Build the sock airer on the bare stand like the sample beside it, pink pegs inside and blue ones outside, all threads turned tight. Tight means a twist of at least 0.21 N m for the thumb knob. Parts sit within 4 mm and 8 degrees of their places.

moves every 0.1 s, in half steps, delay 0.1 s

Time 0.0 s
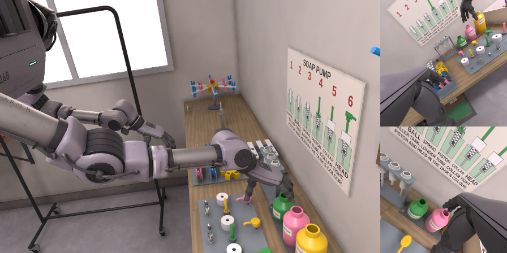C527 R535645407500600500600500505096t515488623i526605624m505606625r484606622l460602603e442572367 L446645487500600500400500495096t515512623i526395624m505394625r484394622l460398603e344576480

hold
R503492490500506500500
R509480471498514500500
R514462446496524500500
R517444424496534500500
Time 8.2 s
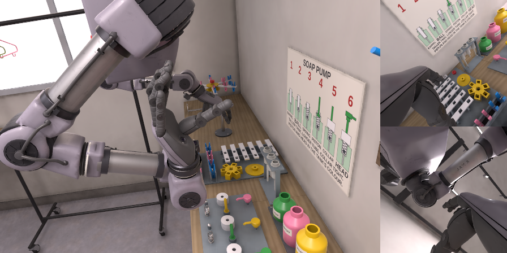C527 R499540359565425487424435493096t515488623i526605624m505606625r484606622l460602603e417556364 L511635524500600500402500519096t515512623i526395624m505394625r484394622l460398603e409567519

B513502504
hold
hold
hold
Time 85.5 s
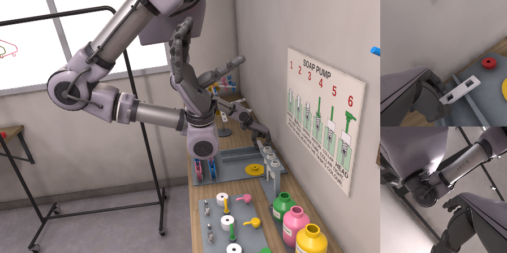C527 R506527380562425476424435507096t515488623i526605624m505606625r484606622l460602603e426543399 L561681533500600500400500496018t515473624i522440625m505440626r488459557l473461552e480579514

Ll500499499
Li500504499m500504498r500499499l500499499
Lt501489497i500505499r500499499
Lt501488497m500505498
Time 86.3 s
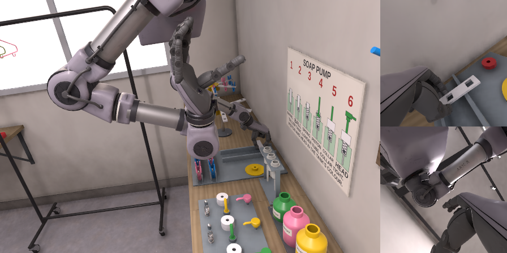C527 R506527380562425476424435507096t515488623i526605624m505606625r484606622l460602603e426543399 L561681533500600500400500496018t515473624i522440626m505440626r488457555l472460551e479579514

L500496500
L500480500
L498460502500502500500
L489442509500510500500
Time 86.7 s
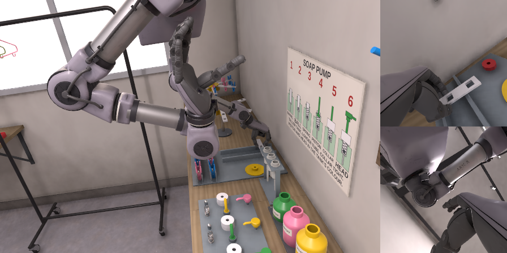C527 R506527380562425476424435507096t515488623i526605624m505606625r484606622l460602603e426543399 L561677533500600500400500496018t515473624i522440625m505440625r488457555l472460551e476579515

L474430521500524500500t501491498i500505499
L450422540500544500500
L432422554500560500500
L420420560498570500500t501492498i500504498m500504498
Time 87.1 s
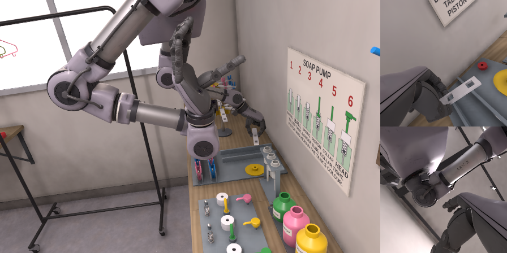C527 R506527380562425476424435507096t515488623i526605624m505606625r484606622l460602603e426543399 L552662541500600501403500523018t515473624i522440626m505440625r488457555l472460551e461573529

L420420560498572502500
L420420560498572502500t501493498
L420422560498570500500t501489498i500505499r500500501
L419420564498572500500t501486496i500506498m500506498
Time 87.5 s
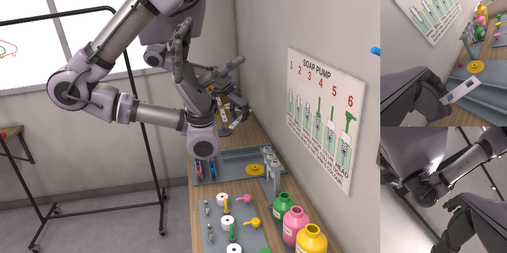C527 R506527380562425476424435507096t515488623i526605624m505606625r484606622l460602603e426543399 L535645553500600501427499568018t515473624i522440625m505440625r488457556l472460551e452552562

L421426565498572502500t501484496i499507498
L422448573498572502500t501486496
L424470589498570502500t501488497r500500499
L431488603498568502500
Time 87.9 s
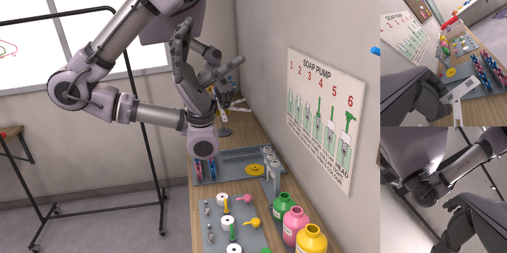C527 R506527380562425476424435507096t515488623i526605624m505606625r484606622l460602603e426543399 L518634568500600501469499595017t515472624i522440625m505440626r488457556l472460551e462524587

L439496614498572502500t501489497
L445500617498570502500i500506498
L449506617500570502500t500490497
L461518617502568502500m500505498
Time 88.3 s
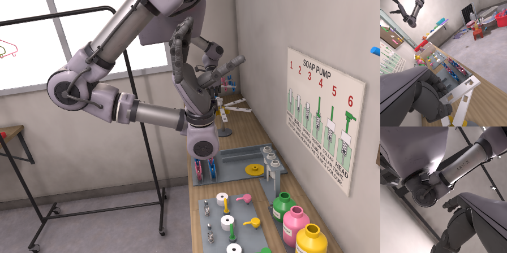C527 R506527380562425476424435506096t515488623i526605624m505606625r484606622l460602603e426543399 L505634594500600500526500597018t515473624i522441625m505440625r488457555l472460551e467528587

L475532601502558502500t501489497
L488542568502540502500t501487497m500506497
L494542533502520502500t501486497i500507498
L497532512502508502500
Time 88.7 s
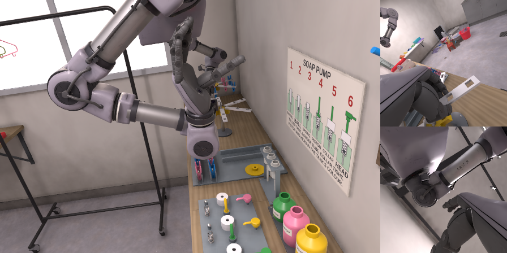C527 R506527380562425476424435506096t515488623i526605624m505606625r484606622l460602603e426543400 L503641605500600500548500588017t515473624i522441625m505440625r488457555l472460551e475545578

L500516504
Lt501487497
Lt501488497i500506498
Lt501489497
Lm500505498
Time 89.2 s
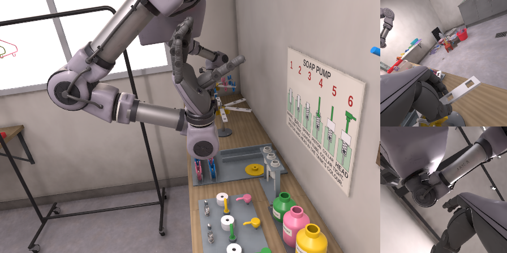C527 R506527380562425476424435507096t515488623i526605624m505606625r484606622l460602603e426543399 L503643606499600500549500587018t515473624i522441625m505440625r488457555l472460551e476547577

Lt501490497
Lt501489497
Lt501487497
L500502500500498504500t501486497m500506498
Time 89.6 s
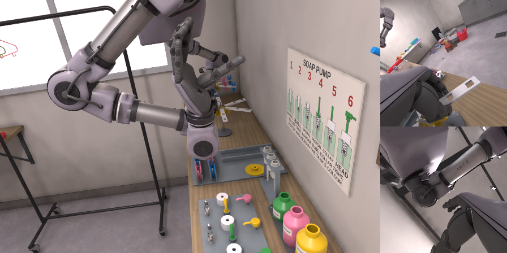C527 R506527380562425476424435507096t515488623i526605624m505606625r484606622l460602603e426543399 L503643606499600501549500587018t515473624i522441625m505440625r488457555l472460551e476547577

L500506500501496508500t502485497i500507498
L502508498
L500508498t501488497
L498506504t501490497i500507498
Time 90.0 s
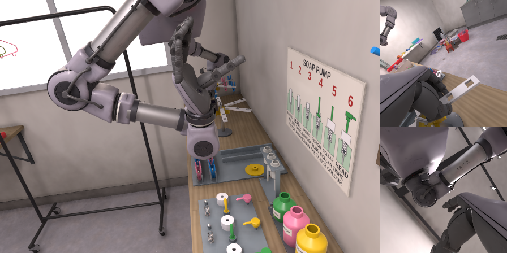C527 R506527380562425476424435506096t515488623i526605624m505606625r484606622l460602603e426543399 L503644606496600501547501588017t515472624i522440626m505440626r488457555l472460551e479550575

L500506504t501491498i500506498m500505498
L500508502t501492498i500505498
L500512498m500504498
L500512498500500498500t501492498i500504499
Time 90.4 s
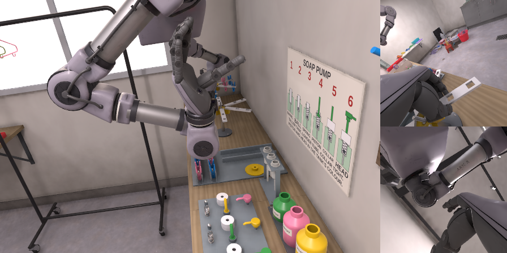C527 R506527380562425476424435507096t515488623i526605624m505606625r484606622l460602603e426543399 L503646606496600501547501588018t515473624i522441625m505441625r488457555l472460551e481551574

L500512500t501490498
L500512502500500498500t501488497i500505498m500505498
L502512500i500506498
L502512500498500498500
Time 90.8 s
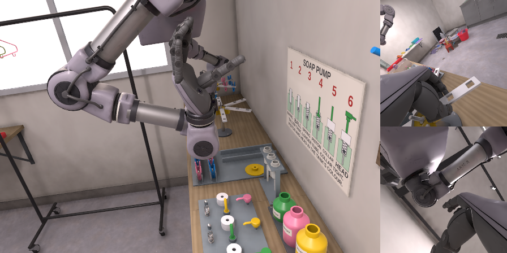C527 R506527380562425476424435507096t515488623i526605624m505606625r484606622l460602603e426543399 L503649606497600500547501588018t515473624i522440625m505440625r488457555l472460551e484553573

L500510500
hold
hold
hold
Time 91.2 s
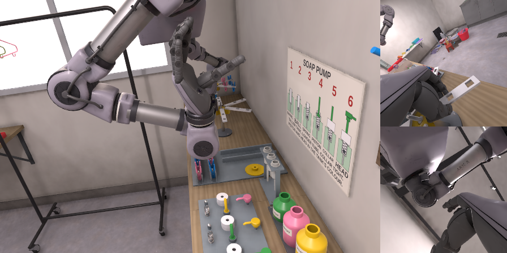C527 R506527380562425476424435507096t515488623i526605624m505606625r484606622l460602603e426543399 L503650606498600499547501588018t515473624i522440625m505440625r488457555l472460551e486554572

L500498500t500493499i500504499m500503499
Lt500499500i500501500m500501500
Lt500501500i500499500m500499500
hold
L500498500t500500499i500499500m500499500
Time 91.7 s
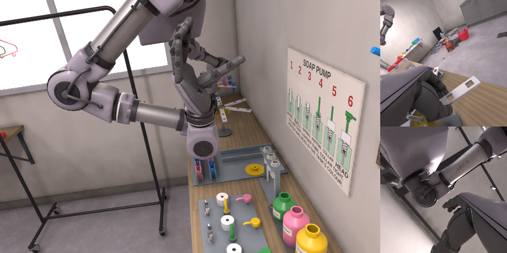C527 R506527380562425476424435507096t515488623i526605624m505606625r484606622l460602603e426543399 L503650606498600499547501588021t515475625i522439626m505439626r488457555l472460551e486554572

L500494500t500501500i500499500m500499500
L500480502t500504500i500496500m500496500
L502468500500496500500t500507500i501490500m500490500r500502504l500501503
L508462485500480500500t500509500i501487500m500487500r500503506l501502505
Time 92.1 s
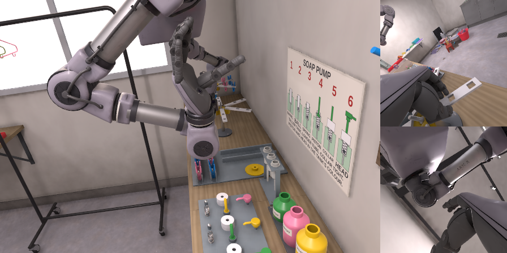C527 R506527380562425476424435507096t515488623i526605624m505606625r484606622l460602603e426543399 L503647606498600500547501588026t515477624i522437626m505436626r488457555l472460551e481551574

L516464464500460498500t500510500i501487500m500487500r500503507l501502506
L522470449500444498500i501491500m500491500r500501506l500501505
L524480445500436498500t500503500r500500504l500501504
L527484440500432498500t500499500r500499503
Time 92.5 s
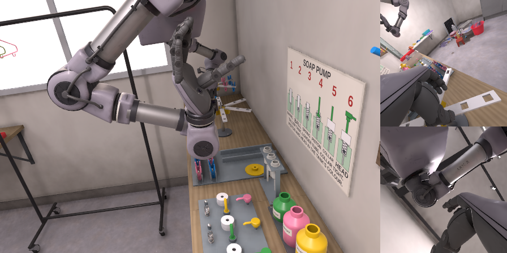C527 R506527380562425476424435507096t515488623i526605624m505606625r484606622l460602603e426543399 L507640598498600500519500598050t515487624i523422626m505422626r489460564l473462557e470539581

L527484440500432498500
L528484442498432498500r500500501
L528484442498434498500
L526486447500438498500
